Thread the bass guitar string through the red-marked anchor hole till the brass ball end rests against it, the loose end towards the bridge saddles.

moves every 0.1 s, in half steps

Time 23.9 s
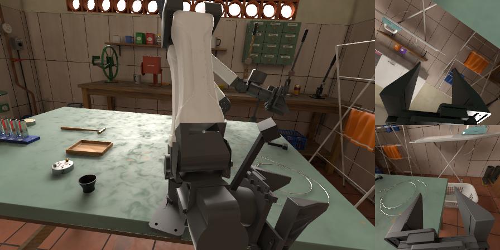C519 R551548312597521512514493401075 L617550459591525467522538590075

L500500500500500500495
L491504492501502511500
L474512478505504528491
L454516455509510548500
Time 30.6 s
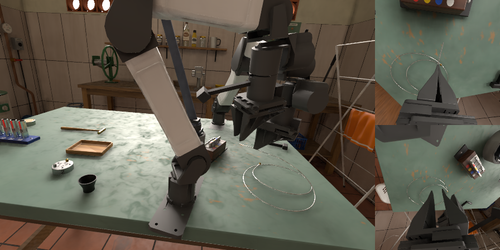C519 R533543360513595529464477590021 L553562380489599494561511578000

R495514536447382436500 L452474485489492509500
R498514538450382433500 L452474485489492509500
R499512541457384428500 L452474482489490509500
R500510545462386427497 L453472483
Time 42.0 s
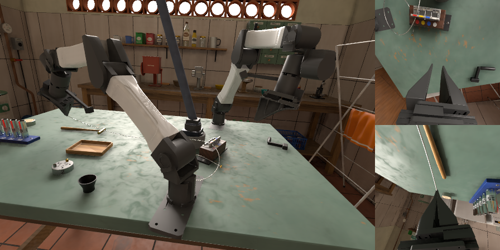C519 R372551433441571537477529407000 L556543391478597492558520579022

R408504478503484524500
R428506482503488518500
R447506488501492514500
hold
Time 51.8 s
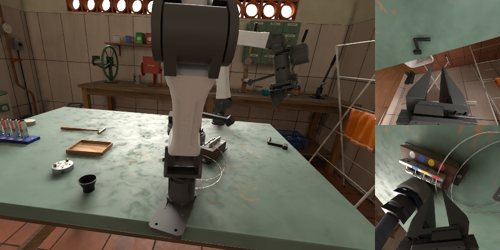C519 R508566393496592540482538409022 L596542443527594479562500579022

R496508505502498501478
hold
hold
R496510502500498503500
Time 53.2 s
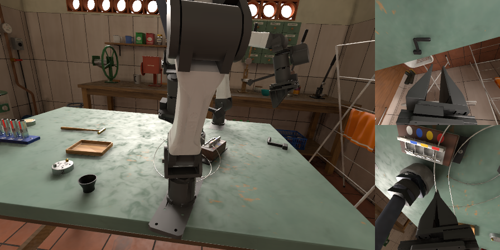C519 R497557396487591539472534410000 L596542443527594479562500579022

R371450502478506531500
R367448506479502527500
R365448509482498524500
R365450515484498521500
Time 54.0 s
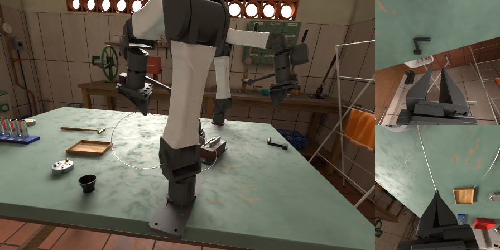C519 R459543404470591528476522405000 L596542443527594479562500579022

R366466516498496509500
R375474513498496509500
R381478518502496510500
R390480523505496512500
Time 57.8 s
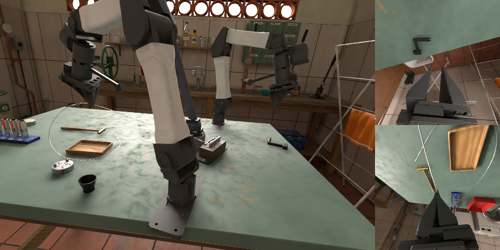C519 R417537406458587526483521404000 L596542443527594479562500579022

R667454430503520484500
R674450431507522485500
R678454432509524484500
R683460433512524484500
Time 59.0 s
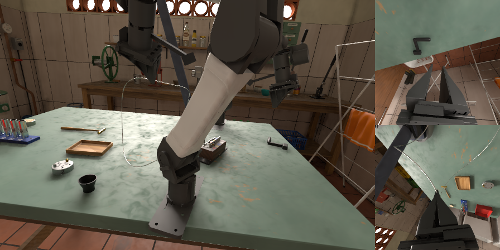C519 R473515384472581552465542416000 L596542443527594479562500579022

hold
hold
hold
hold
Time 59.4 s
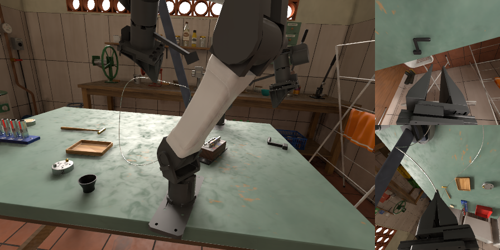C519 R474515384473581552465542416000 L596542443527594479562500579022

hold
hold
hold
hold
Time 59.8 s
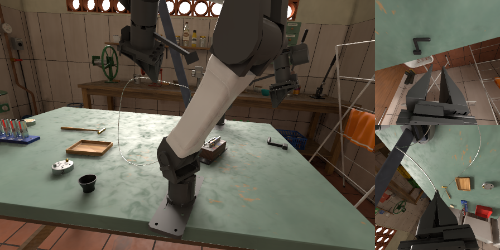C519 R474515384473581552465542416000 L596542443527594479562500579022

hold
hold
hold
hold
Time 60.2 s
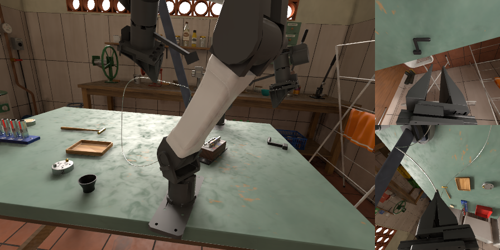C519 R474515384473581552465542416000 L596542443527594479562500579022

hold
hold
hold
hold
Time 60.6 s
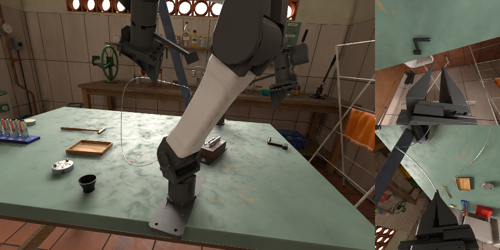C519 R474515384473581552465542416000 L596542443527594479562500579022

hold
hold
hold
hold
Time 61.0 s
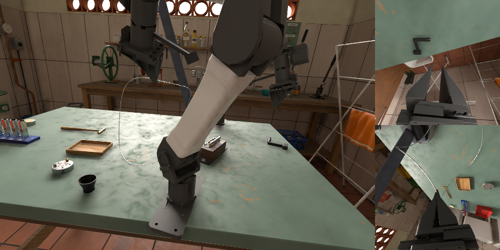C519 R474515384473581552465542416000 L596542443527594479562500579022

hold
hold
hold
hold
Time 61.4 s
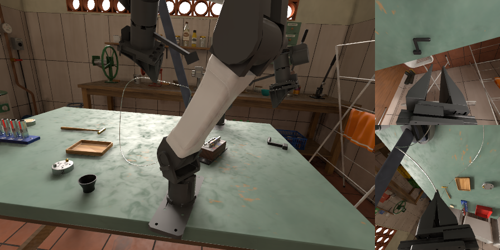C519 R474515384473581552465542416000 L596542443527594479562500579022

hold
hold
hold
hold
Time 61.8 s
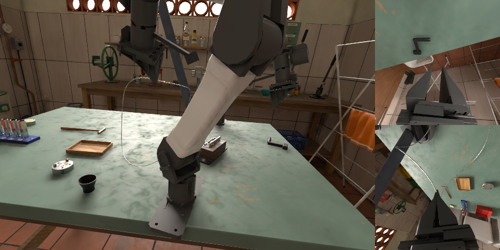C519 R474515384473581552465542416000 L596542443527594479562500579022

hold
R482498511509502521500
R452492522516502549500
R431484530525502575500
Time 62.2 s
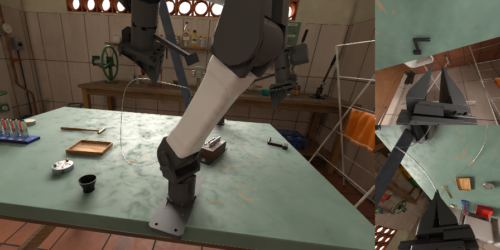C519 R474515384471579554463542417000 L596542443527594479562500579022

R414476534535502594500
R406478538534506604500
R399492540527512603500
R389528536503522585500
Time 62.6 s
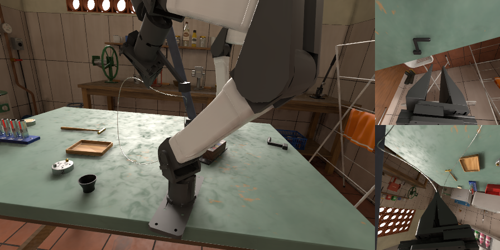C519 R467518387448556565444535425000 L596542443527594479562500579022

R379564530479530564500
R369576516462532541500
R374584504453536517500
R399612489447538485500
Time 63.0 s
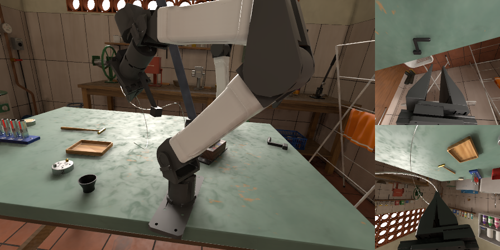C519 R450530388443556561434513426000 L596542443527594479562500579022

R435638468443536456500
R471650454437530432500
R506650444432522417500
R545636452427516410500
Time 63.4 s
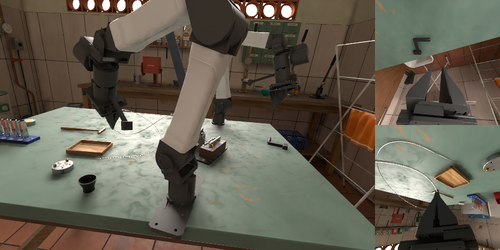C519 R439552383466583544429509430000 L596542443527594479562500579022

R574614461426512412500
R580580469428510427500
R575550478435512444500
R558530485448510460500
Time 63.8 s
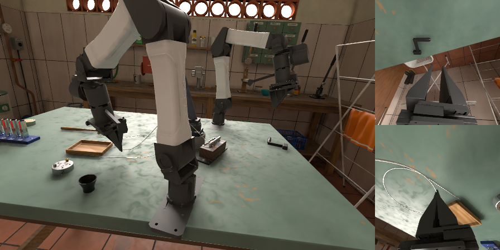C519 R448569380504599515429514431000 L596542443527594479562500579022

R537518487460506473500
hold
R511502491482500490500
R507498492488500495500
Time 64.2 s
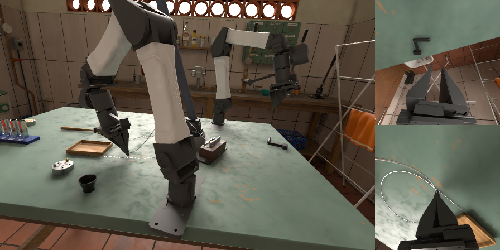C519 R452571380515599501428512432000 L596542443527594479562500579022

hold
hold
hold
R500500497493500499530
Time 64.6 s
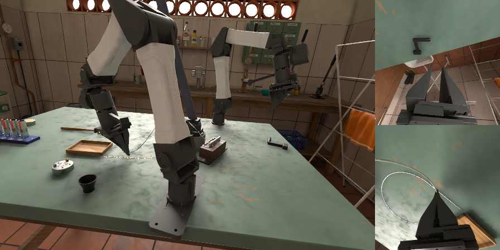C519 R452571379516599500428512432000 L596542443527594479562500579022

R497500500496500499500
R496500502497500500500
hold
R497494500499498502507
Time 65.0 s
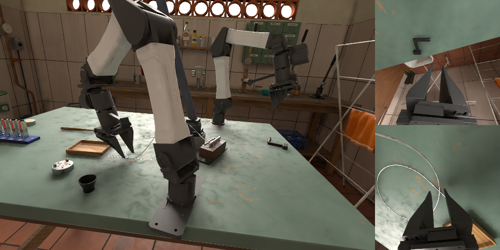C519 R452571379516599500427512432030 L596542443527594479562500579022

R494468500502496510500
R491434498507492519511
R486396495512488532500
R480360493519484543512
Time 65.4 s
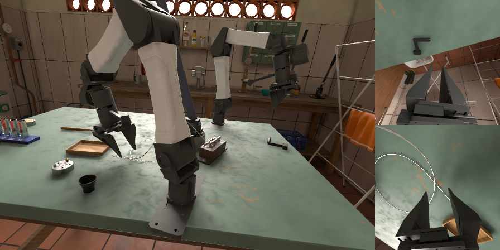C519 R452567380512599503428510431048 L596542443527594479562500579022

R471344493523484549500
R465344491525484548511
R462356488522484545500
R459372486520486541504
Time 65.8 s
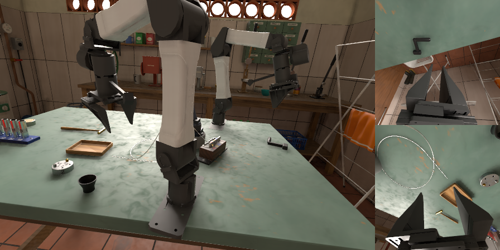C519 R446546381487597518430504428071 L596542443527594479562500579022

R464394487515490534500
R469416487510494528500
R481442486
hold
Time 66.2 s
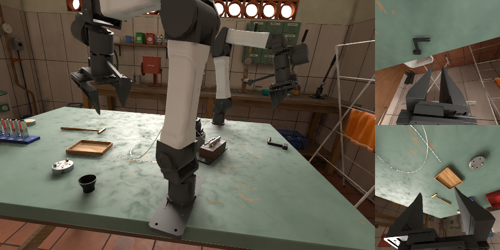C519 R441534381473593525433500426075 L596542443527594479562500579022

hold
R500482484498500506500
hold
hold
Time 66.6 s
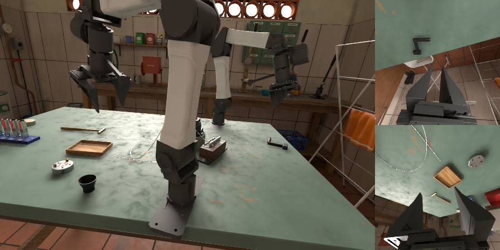C519 R441533381472593525433500426075 L596542443527594479562500579022

hold
hold
hold
hold
hold
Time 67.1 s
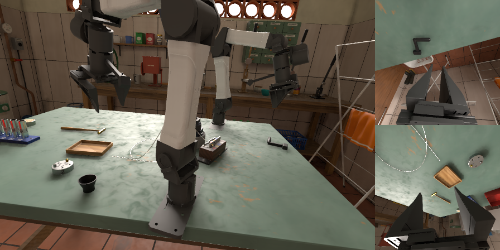C519 R441533381472593525432500426075 L596542443527594479562500579022

hold
hold
hold
hold
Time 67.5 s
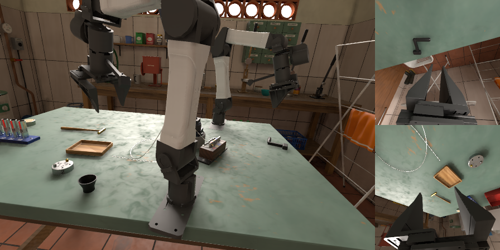C519 R441533381472593525432500426075 L596542443527594479562500579022

hold
hold
hold
hold
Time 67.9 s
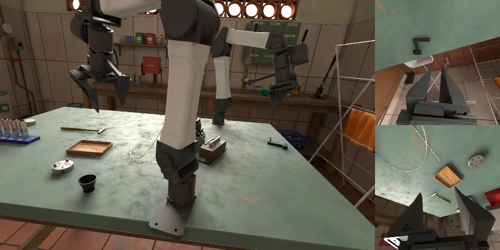C519 R441533381472593525432500426075 L596542443527594479562500579022

done
